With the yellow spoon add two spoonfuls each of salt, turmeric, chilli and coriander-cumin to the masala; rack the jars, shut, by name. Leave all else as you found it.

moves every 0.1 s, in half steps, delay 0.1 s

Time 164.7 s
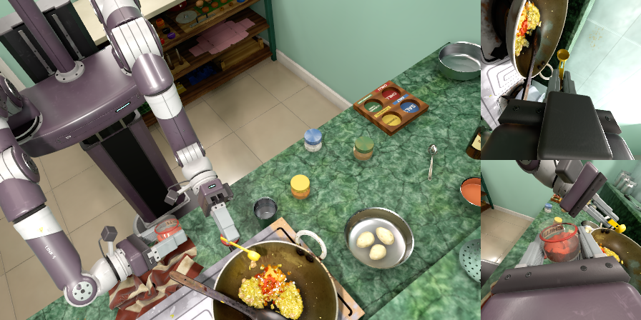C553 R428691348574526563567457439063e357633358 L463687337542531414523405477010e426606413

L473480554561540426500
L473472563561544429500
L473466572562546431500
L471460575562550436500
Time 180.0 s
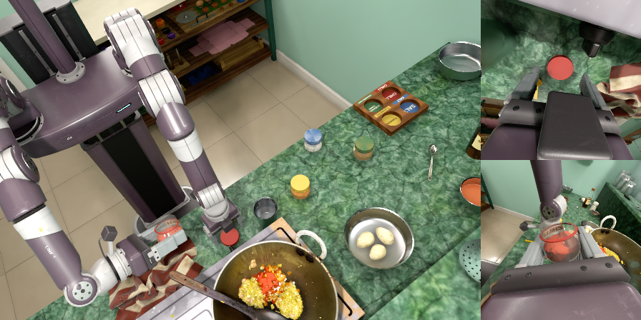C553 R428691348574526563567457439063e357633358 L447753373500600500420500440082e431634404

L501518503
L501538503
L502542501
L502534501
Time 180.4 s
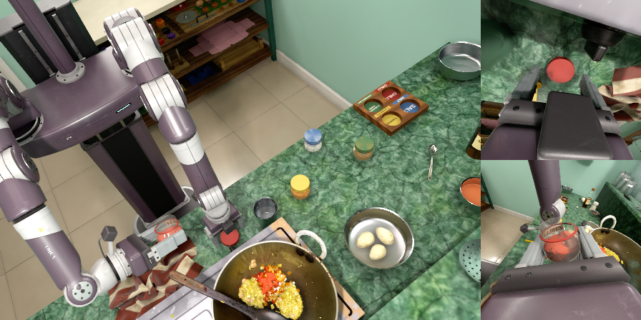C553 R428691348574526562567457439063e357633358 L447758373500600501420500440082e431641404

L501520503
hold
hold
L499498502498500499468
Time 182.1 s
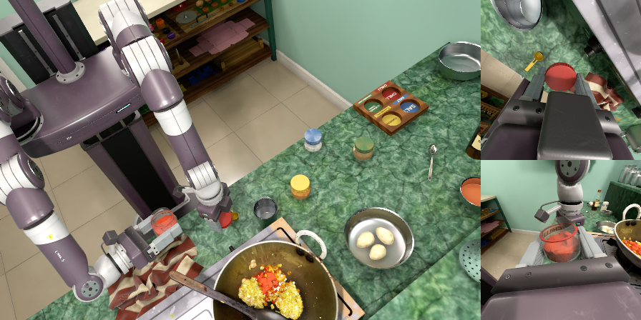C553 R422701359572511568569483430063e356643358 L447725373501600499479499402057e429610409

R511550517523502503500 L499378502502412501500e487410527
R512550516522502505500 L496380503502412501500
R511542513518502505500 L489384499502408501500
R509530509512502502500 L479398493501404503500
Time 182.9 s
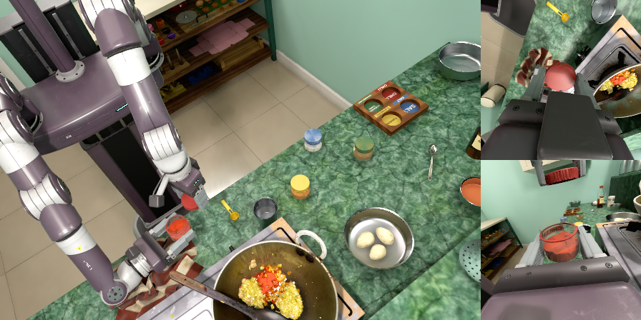C553 R425714363573500569569500427063e358662360 L432695365500600501590500455057e416590413

R499498502 L430546466497456501500
L456538481497472501500
L479522493497486501500
hold
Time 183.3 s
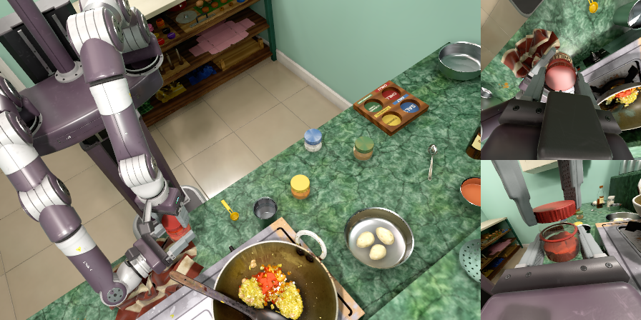C553 R425714363573500569569500427063e358662360 L422703360500600501597500477057e411595408

hold
hold
hold
L502504501
L503510499
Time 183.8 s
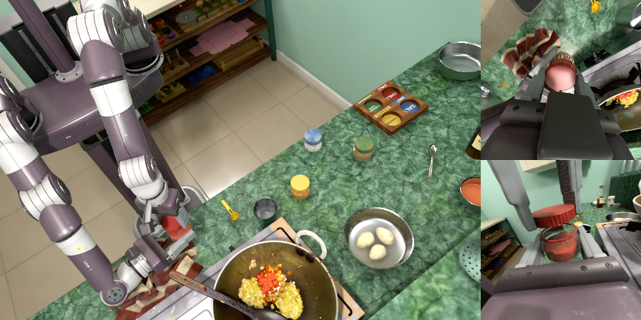C553 R425714363573500569569500427063e358662360 L422704360500600500598500478057e411596407

L502512501
L501512503
L501512503
L501510503500502500500
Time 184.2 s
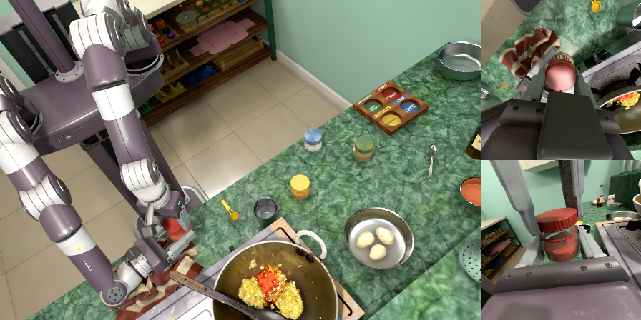C553 R425715363573501569569500427063e358662360 L422706359500600501598500478057e411598406

L501510503498516499500
L501508503498534499500
L501508503498560499500
L499508502497584501500
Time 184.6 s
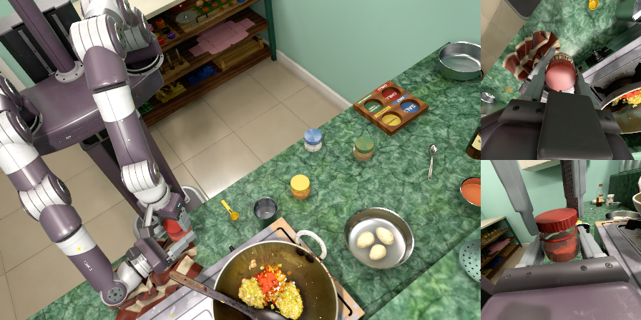C553 R425715363573501568568500427063e358662361 L422706359500600501594500467057e411598406

L499502502497598501500
L499500502498608499500
L499500502500612500500
L499502502500612500500
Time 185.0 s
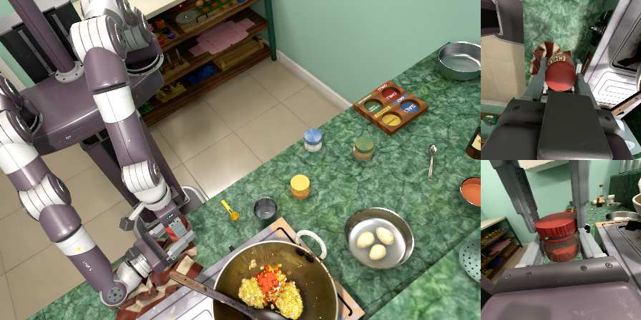C553 R425714363573500569569500427063e358662360 L422707359501600500540500408057e411599406

L499502502499612502500
L501500503499612502500
L501500503500612500500
L499500502500612500500
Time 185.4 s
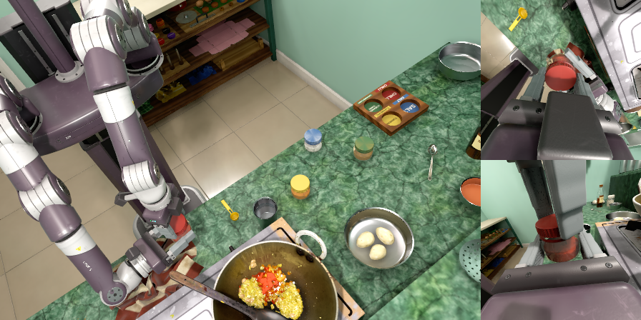C553 R425714363573500569569500427063e358662360 L422707359500600500458500409057e411599406

L499502502500612500500
L499500502500614500500
L501500503500614500500
L501500503500612500500
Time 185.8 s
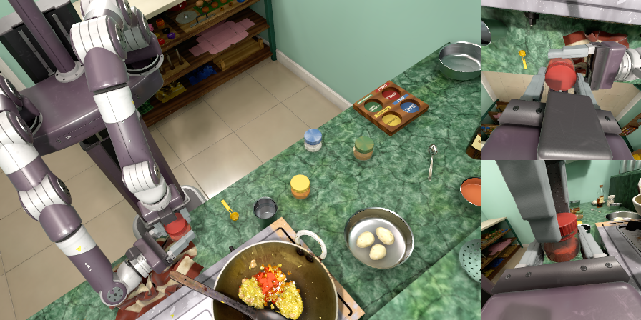C553 R425714363573500569569500427063e358662360 L422707359500600500404500472057e411599406

L501500503500612500500
L499500502500612500500
L499500502500612500500
L499500502498612499500
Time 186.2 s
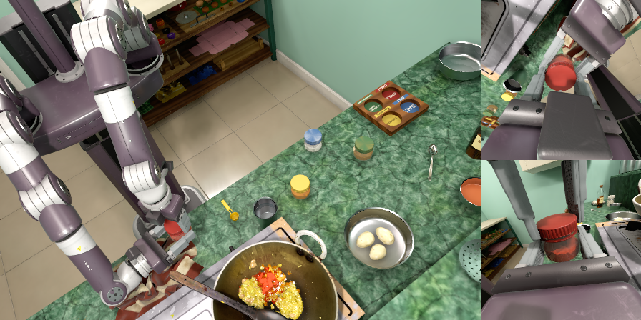C553 R425714363573500569569500427063e358662360 L422708359500600501416500554057e411599406

L501500503498612499500
L501500503500610500500
L501500503500600500500
L501500503498586499500
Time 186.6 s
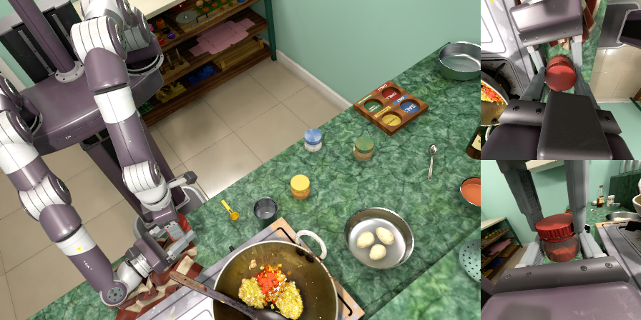C553 R425714363573500569569500427063e358662360 L422708359500600501483499598057e411599406

L499500502498566499500
L499498502498548499500
L499498502498538499500
L501498503500528500500
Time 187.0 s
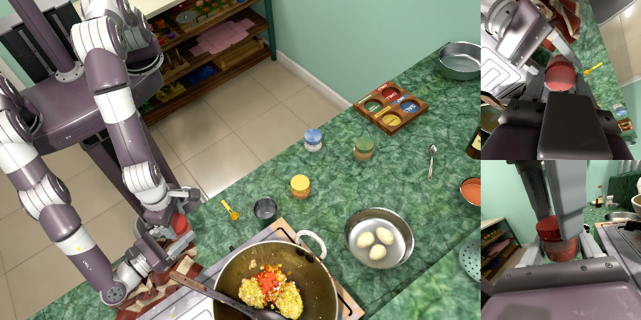C553 R425714363574500568568500426063e358662360 L422708359500600500524500597057e411599406

R497496505502494501500 L501498503500518500500
hold
hold
R497496505500494500523 L499498502498506499500
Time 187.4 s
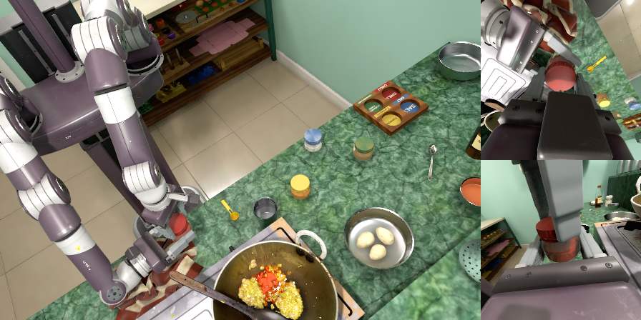C553 R425714363574500567567500426063e358662360 L422708359500600501535499594057e411599406

hold
R498496504
hold
R496498500 L501500507
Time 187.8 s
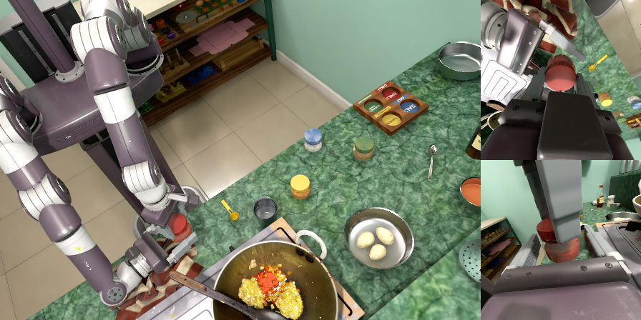C553 R425714363572500569569500428086e358662360 L422708359500600500538500593057e411599406

R479498484 L504506527500496500500
R457498465 L508512552500492500500
R433494452500502500500 L513520580500488500500
R416490450500506500500 L519526599500486500500
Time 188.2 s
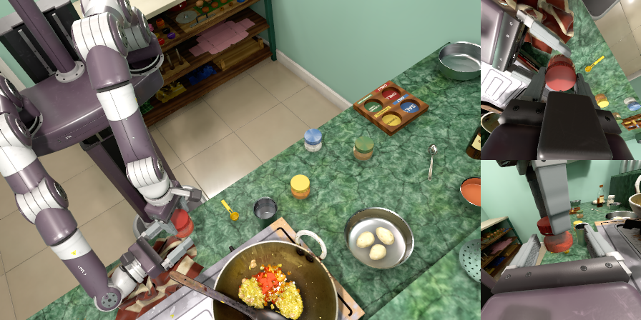C553 R419714357572500569569500428086e352663357 L424710367500600500534500594057e413596409

R403482465500508500500 L538534602500480500500
R397474488500512500500 L556538594502472501500
R396470498500514500500 L573542580503468499500
R397468501500514500500 L583544570501464498500
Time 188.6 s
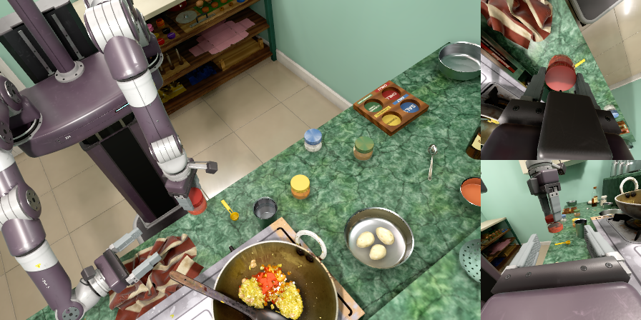C553 R400711350577500564564500423086e342656353 L431717386499600500520500598057e420596414

R397470501500512500500 L586544567501462498500
R401472503500510500500 L586544567501462498500
R423476504500508500500 L586544567501462498500
R448482504500506500500 L589544566499462497500
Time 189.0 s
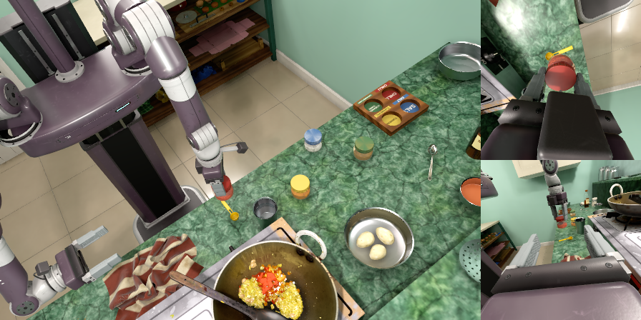C553 R376704350584500554554500416086e323643352 L451729402499600500488500599057e439606421

R475490505 L590544565499462497500
L585548562501464498500
L564560546501474498500
L538570527501486498500
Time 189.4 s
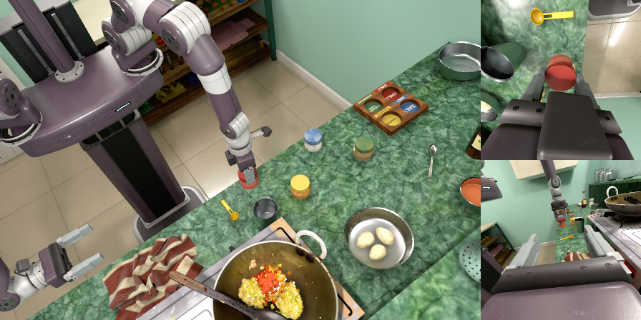C553 R371702350585500552552501415086e320642352 L469739416499600500462500593057e453617429

L514558512
L504536502499498497521
L500516500
hold
